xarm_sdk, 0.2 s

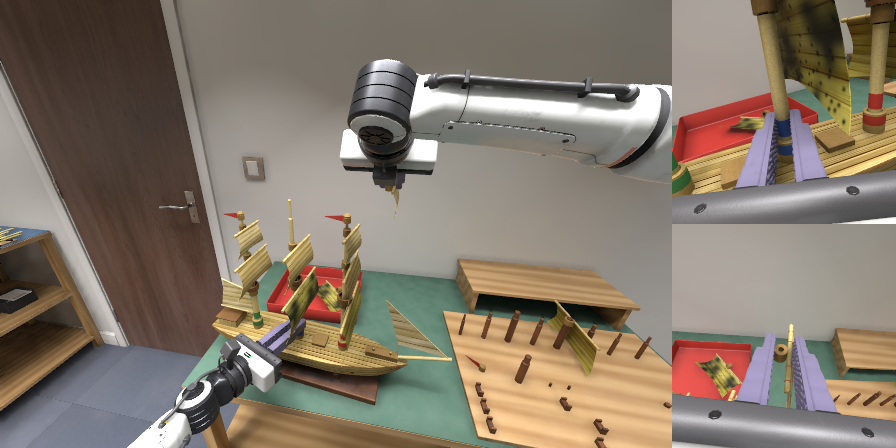R 633 -195 499, 78 -36 -51, -42 -91 1, 20. L 663 10 132, 74 -67 -9, -67 -74 0, 15. Base. Camera 162 -14 624, 91 -14 -40, -15 -99 0
right.set_servo_cartesian([633.2, -194.6, 499.4, 179.3, -59.4, -24.0])
right.set_gripper_position(132)
left.set_servo_cartesian([662.6, 9.8, 131.8, 178.7, -85.0, -41.1])
left.set_gripper_position(97)
base.move(0.0, 0.0, 0.0)

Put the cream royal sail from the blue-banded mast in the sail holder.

right.set_servo_cartesian([636.6, -232.2, 463.7, 178.5, -59.0, -22.5])
right.set_gripper_position(0)
left.set_servo_cartesian([662.5, 9.9, 131.8, 178.8, -85.0, -41.2])
left.set_gripper_position(0)
base.move(0.1, 0.0, 0.0)
